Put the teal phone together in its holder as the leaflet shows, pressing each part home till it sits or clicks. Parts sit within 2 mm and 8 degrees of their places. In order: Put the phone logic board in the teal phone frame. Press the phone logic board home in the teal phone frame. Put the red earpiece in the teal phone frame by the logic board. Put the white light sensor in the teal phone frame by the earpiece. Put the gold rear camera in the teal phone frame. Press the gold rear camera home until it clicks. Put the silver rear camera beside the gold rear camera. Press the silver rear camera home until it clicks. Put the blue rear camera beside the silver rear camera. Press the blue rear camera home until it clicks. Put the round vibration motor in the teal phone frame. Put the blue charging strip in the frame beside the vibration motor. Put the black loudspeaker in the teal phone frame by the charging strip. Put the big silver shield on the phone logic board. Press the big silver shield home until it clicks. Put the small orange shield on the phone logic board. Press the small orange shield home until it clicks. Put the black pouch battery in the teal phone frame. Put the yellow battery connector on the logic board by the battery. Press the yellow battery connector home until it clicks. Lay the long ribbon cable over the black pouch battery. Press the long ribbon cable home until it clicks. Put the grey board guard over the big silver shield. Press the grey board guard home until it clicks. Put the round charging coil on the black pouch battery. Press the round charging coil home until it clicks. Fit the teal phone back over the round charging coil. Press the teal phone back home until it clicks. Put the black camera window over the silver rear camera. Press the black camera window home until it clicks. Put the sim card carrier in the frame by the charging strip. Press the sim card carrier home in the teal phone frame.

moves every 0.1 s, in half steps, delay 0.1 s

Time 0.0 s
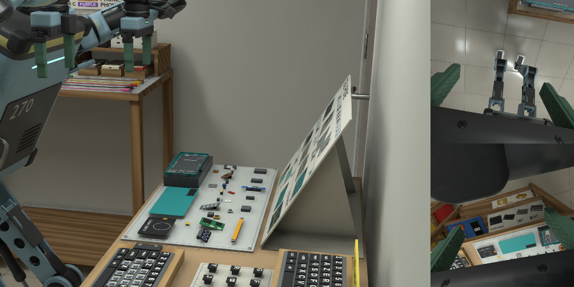C516 R418560608501600500526499597110e404520533 L455570677500600500473500404110e467531751

hold
B501502501
B504508503
B508515506
B511522509
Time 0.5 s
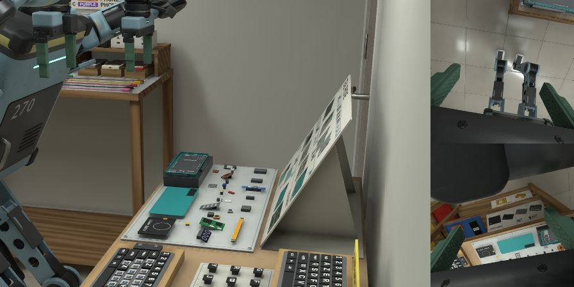C516 R420560609501600501526499597110e405520535 L456570679500600501474501403110e468531753

B513527512
B515530514
B516532514
B516533514
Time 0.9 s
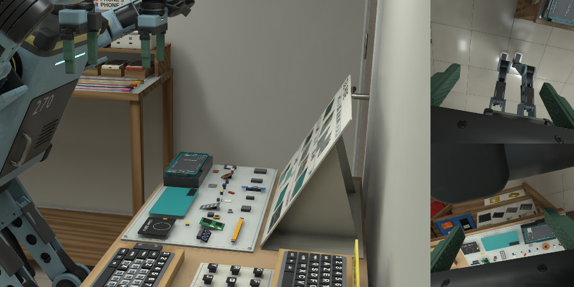C516 R431560622501600500522499598110e418520546 L465570693500600500478500402110e473531765

B515531513
B513527512
B511521509
B508514506
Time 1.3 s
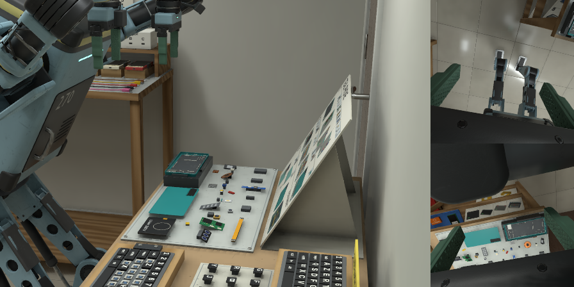C516 R442560636501600500518500598110e432520559 L473570708500600500482500402110e479532782

B504507503
hold
hold
R505500488500500500460 L501500510 B500500500
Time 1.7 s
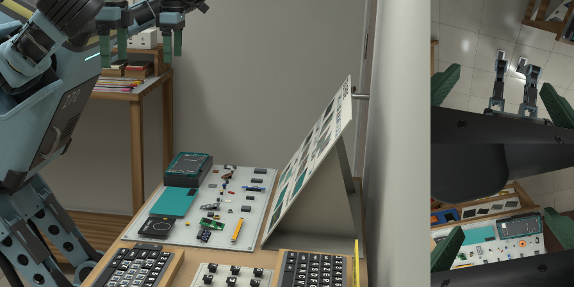C516 R444560639501600500517500599110e437520564 L475570711500600500482500402110e480532786

R519500477500500502460 L505500524
R534500462500500504460 L508500540
R545502443500500506460 L509500550
R556500425502500506473e476542463 L509500552
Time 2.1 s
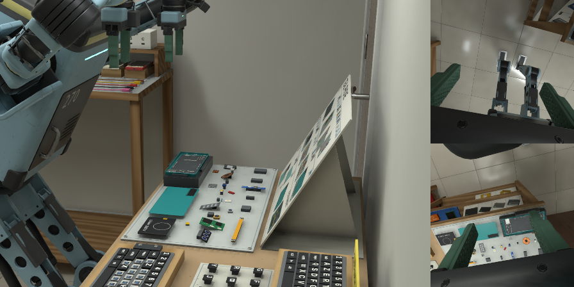C516 R450560632499600501517500599064e435523560 L476570718500600500482500402110e478533791

R569500410502500506500e472542463 L511500551
R575500402500500508500e478538471 L508500542
R577502402498500508500e479520479 L506500528
R577502402500500508500e481502489 L503500514
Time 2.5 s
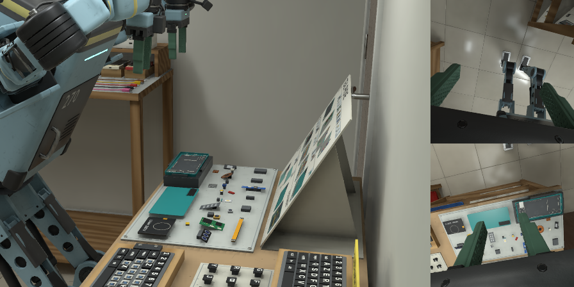C516 R465559612492600503517499598044e430533552 L478570728500600500482500402110e472538801

R575500402500500506500e490496497
R577500400500500506500e502494504
R577502400500502508500e511490509
R577508402498502508500e527494517
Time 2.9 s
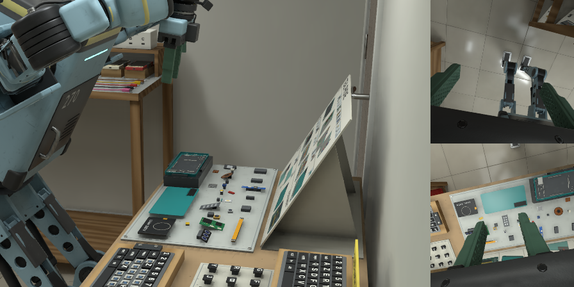C516 R482560591486599504518498598044e428533551 L478570729500600500482500402110e471538802

R573522408498500506500e533500518
R564554418498500504500e531514512
R554582431500500504500e526530507
R541602448e524540501
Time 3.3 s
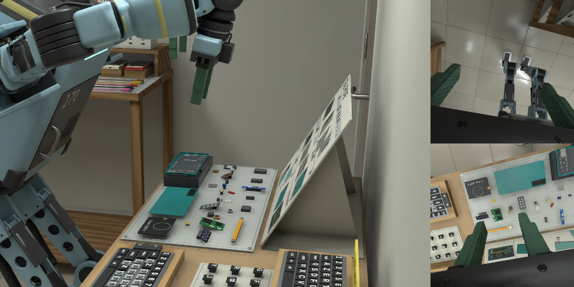C516 R497568571480598505519499598044e434534554 L478570729500600500482500402110e471538802

R532612464498498500500e516542497
R523620475498498500500
R515624483500500500500
R509620487
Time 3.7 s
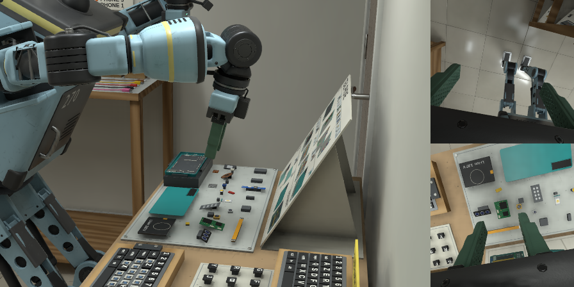C516 R503590564478598505518499598044e439543554 L478570729500600500482500402110e471538802

R506612492
R504594496
R502572498
R500548502500500500500
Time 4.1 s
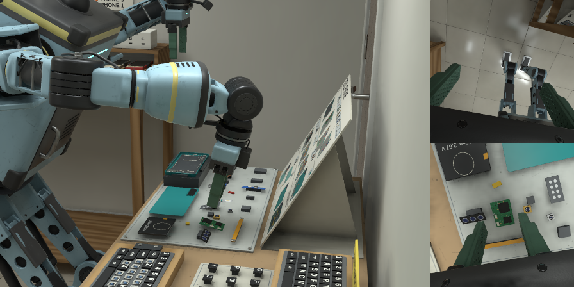C516 R504616562478598505518499598044e440554554 L478570729500600500482500402110e471538802

R500528502
R500514500
hold
hold
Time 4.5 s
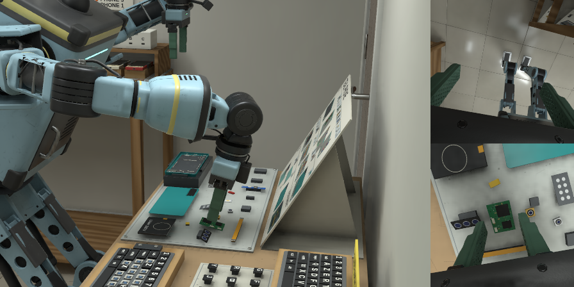C516 R504622562478597505518499598044e441557554 L478570729500600500482500402110e471538802

hold
R500506500500500500496
R498514500
R496518500
R496518500
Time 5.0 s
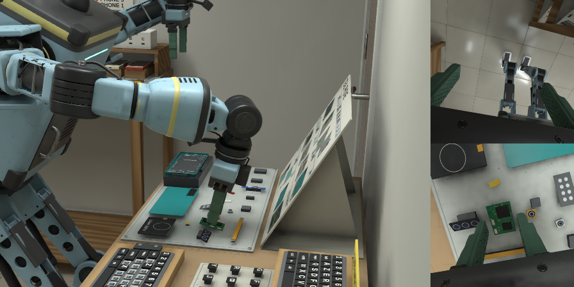C516 R504624562478597505518499598040e441558554 L478570729500600500482500402110e471538802

R496514500
R498510500
R498506500
hold
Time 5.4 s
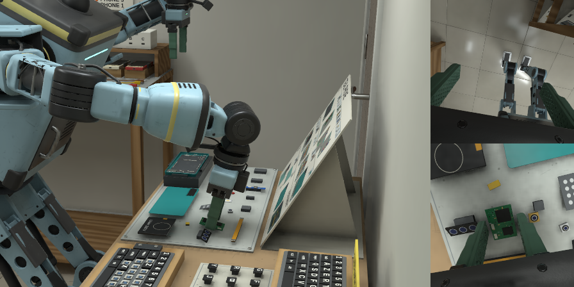C516 R504627562478597505518499598040e440559553 L478570729500600500482500402110e471538802

R500502500
hold
hold
R500500500500500500488
hold
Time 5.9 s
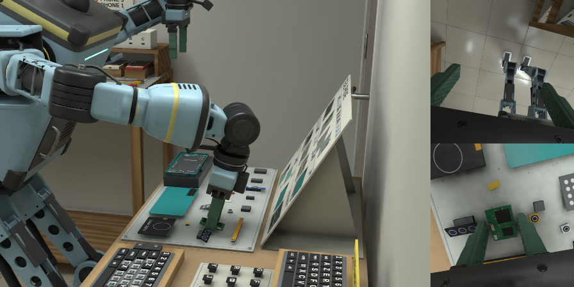C516 R503627562478597505518499598040e440560553 L478570729500600500482500402110e471538802

hold
hold
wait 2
R500490502
R498478506500500498500
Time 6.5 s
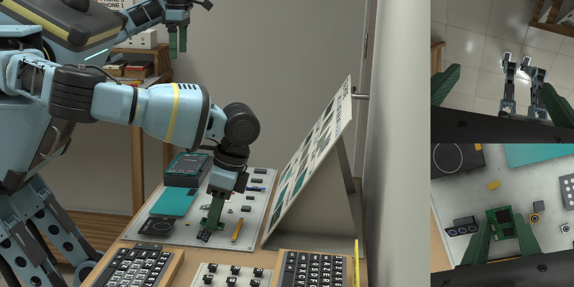C516 R503627562478597505518499598033e440560553 L478570729500600500482500402110e471538802

R495468524
R493464548500500496500
R488470577498500494500
R483478597498500494500
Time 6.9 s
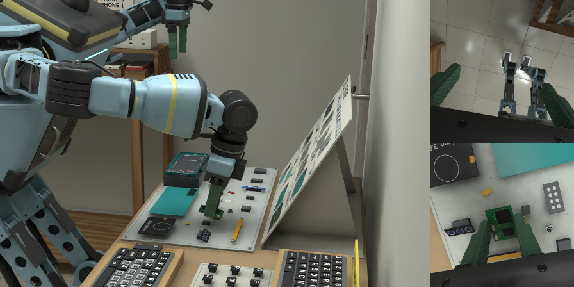C516 R502621568480598504518499598033e439557552 L478570729500600500482500402110e471538802

R482488609500500494500e504488504
R482496613500500492500e513486509
R480498615500500492500
R480500617500500492500
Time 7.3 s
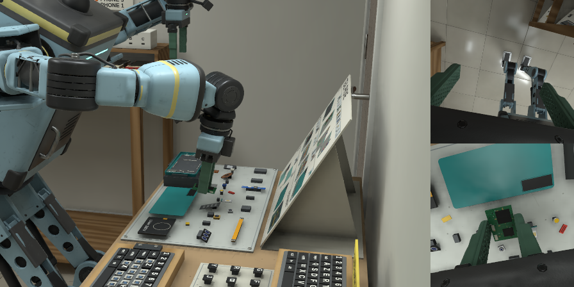C516 R499618588485599503518500598033e440554553 L478570729500600500482500402110e471538802

R482500615500500492500
R480500615500500492500e542492536
R480500615500500492500e549490545
R480500615500500492500e551490551
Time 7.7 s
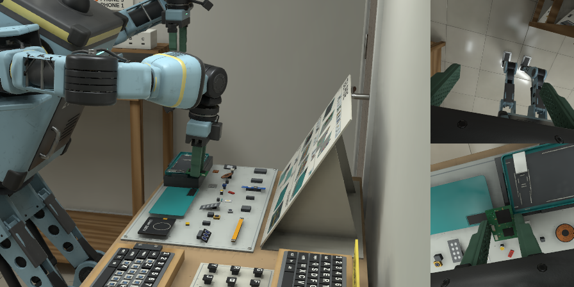C516 R494618617492600501518500598033e447553559 L478570729500600501482501402110e471538802

R480502609500502492500
R484502603500500492500
R485504587500500494500
R490504567500500494500
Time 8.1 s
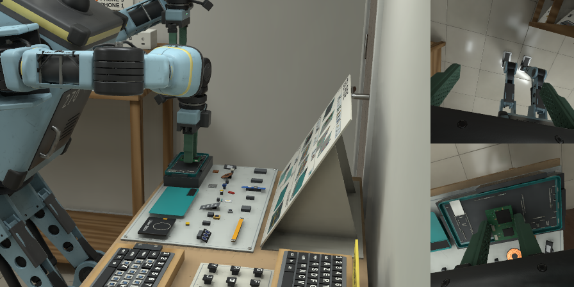C516 R490618638497600500519500598033e459552572 L478570729500600501482501402110e471538802

R492508542
R495508524
R499504510
hold
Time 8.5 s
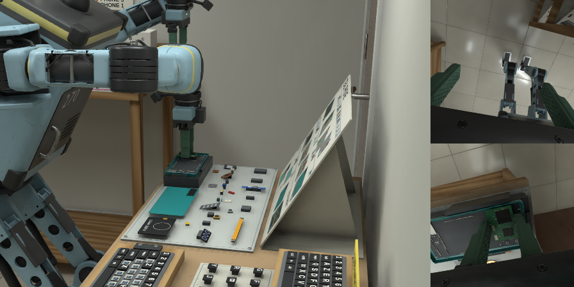C516 R487620652501600500519500598033e464552580 L478570729500600501482501402110e471538802

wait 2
R502502498500502500500
hold
R502502498
R502502498
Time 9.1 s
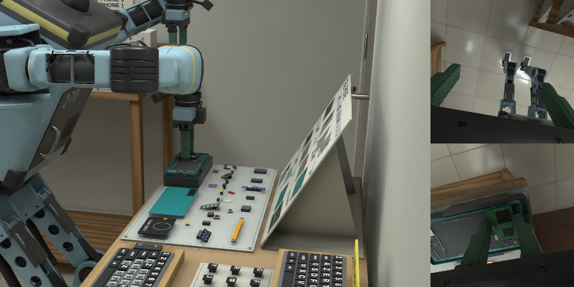C516 R488620652501600500519500598033e464553580 L478570729500600500482500402110e471538802

R502504500
R500504500
R500504500
hold
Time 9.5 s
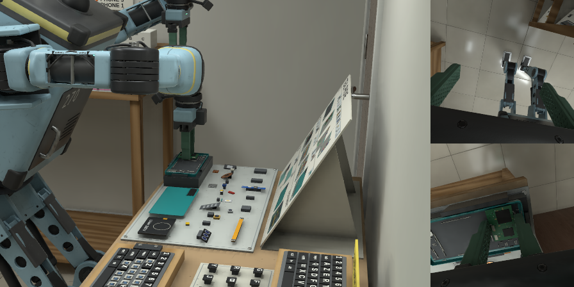C516 R488621652501600500519500598033e464553580 L478570729500600500482500402110e471538802

hold
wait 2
R500500500500500500510
R500500500500500500504
R500498500
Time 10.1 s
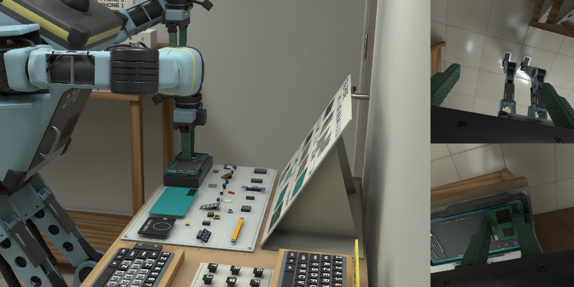C516 R488621652501600500520500598038e464553580 L478570729500600500482500402110e471538802

R500496502
R500492502
R498494504
R496498508
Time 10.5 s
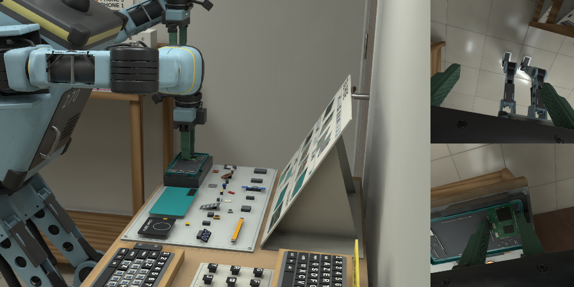C516 R488620652501600500519500598037e464553580 L478570729500600500482500402110e471538802

R496500508500498500500
hold
R496500506502498500464
hold
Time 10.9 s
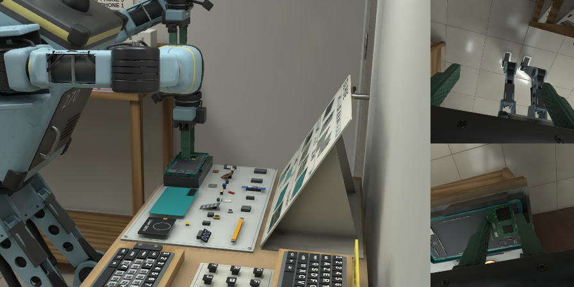C516 R488620652501600499519501598036e464553581 L478570729500600501482501402110e471538802

hold
hold
hold
hold
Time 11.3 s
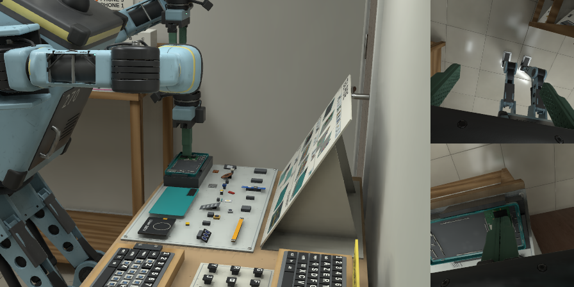C516 R487620653501600500519500598000e464553581 L478570729500600500482500402110e471538802

R500502500
R500504502
R500506500
R500506500
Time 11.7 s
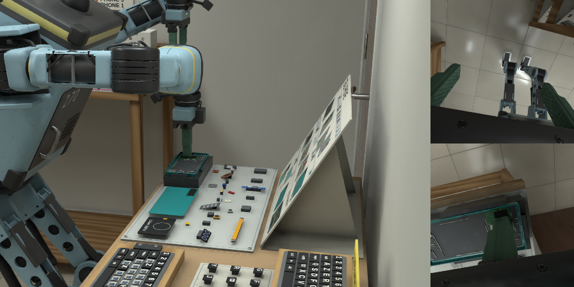C516 R487620653501600500519500598000e464553581 L478570729500600500482500402110e471538802

hold
hold
R502490498500504500500e498486498
R504482494500510500500
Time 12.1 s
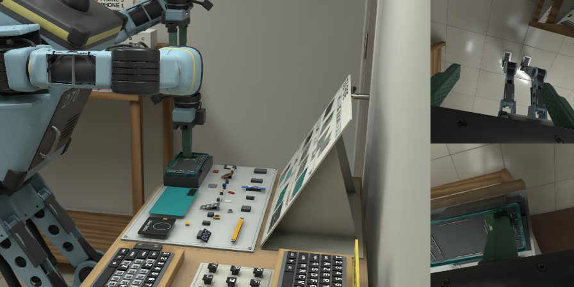C516 R487621653501600500519500598000e464553581 L478570729500600500482500402110e471538802

R511484479500526500500 L500500500
R520492465500546500524
R529496450500566500500
R535500440500580500500
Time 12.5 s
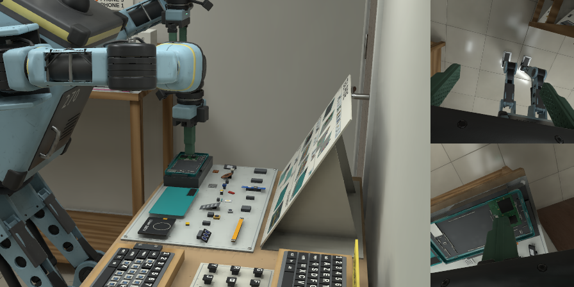C516 R490618649501600500538499592005e462551578 L478570729500600500482500402110e471538802

R535500436500588500500e476494467
R535500436500588502500
R539500436500588500500
R536502434498588500500
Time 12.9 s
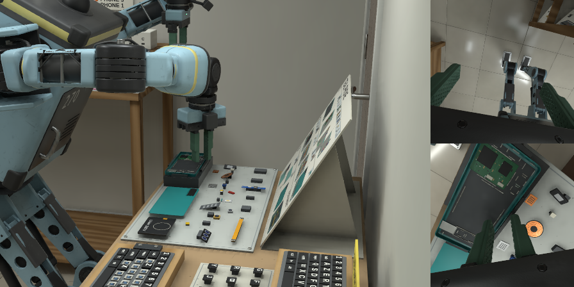C516 R498618635500600500587500550024e457551571 L478570729500600500482500402110e471538802

R536502434498588500500
R537502436500586500500e485500483
R535504438500584498500e485496485
R533506442500580498500e489500489
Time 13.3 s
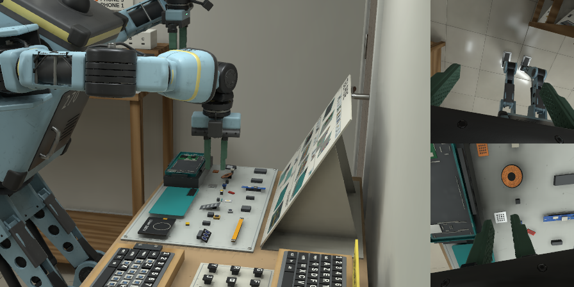C516 R506618620500600500599500485024e454551566 L478570729500600500482500402110e471538802

R529510450500568498500
R522514463500552500500
R515512475498534500500
R507512488498518500500
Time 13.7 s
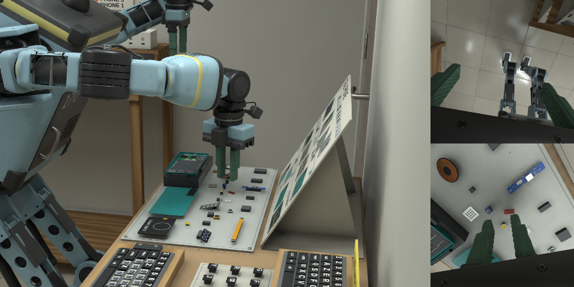C516 R513620610501600501578500438024e452552564 L478570729500600501482500402110e471538802

R502506496
hold
R500500500
hold
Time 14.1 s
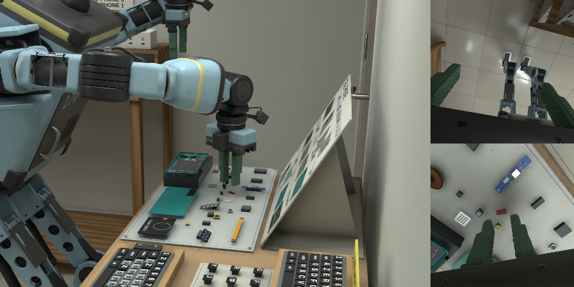C516 R513622608500600500573500431024e452553564 L478570729500600500482500402110e471538802

R500502500
R500510500500502500500
R500518500
R500520500
R500520500502500498500
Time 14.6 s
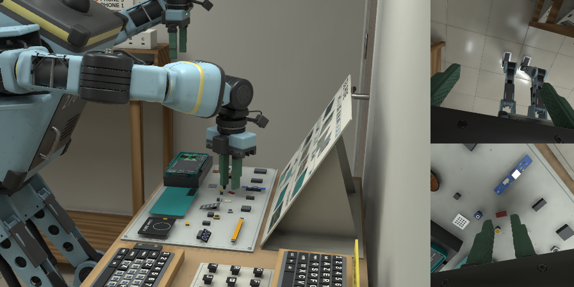C516 R513624608500600500572500431024e452554564 L478570729500600500482500402110e471538802

R500516500
R500512498
R500508500
hold
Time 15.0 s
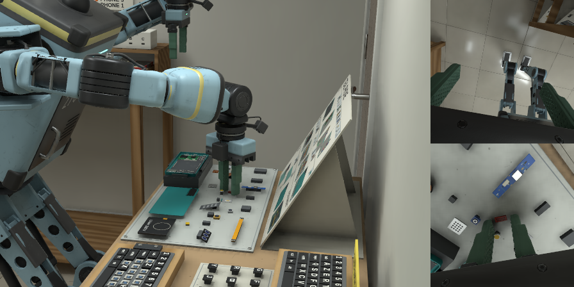C516 R513627608501600501572499431024e452556564 L478570729500600500482500402110e471538802

R500502500
R500500500500500500486
R500500500
R500500500
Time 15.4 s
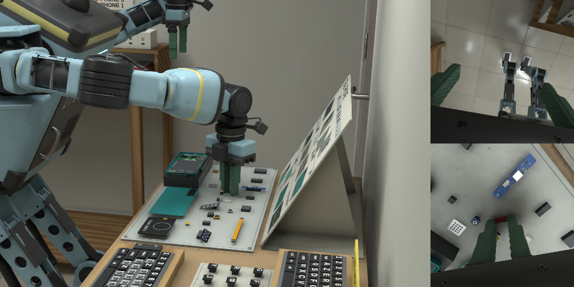C516 R513628608501600501572499431017e452556564 L478570729500600500482500402110e471538802

hold
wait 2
R500490500
R498476504
R493462518500494500500
